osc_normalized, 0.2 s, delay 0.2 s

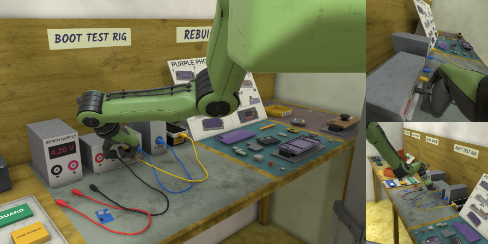R 361 -530 48, 30 -27 -91, -81 -58 -9, 6, tips 17 32 106, 18 62 108, 6 43 74, -10 40 66. Base. Camera 178 277 426, -1 -95 -32, -100 1 0

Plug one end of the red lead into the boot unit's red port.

[-0.255, 0.010, -0.006, -0.068, 0.051, 0.100, 0.83, 0.000, 0.000, 0.000, 0.000, 0.000, 0.000, 0.000, 0.000, 0.000, 0.000, 0.000, 0.000, 0.000, 0.000, 0.000]
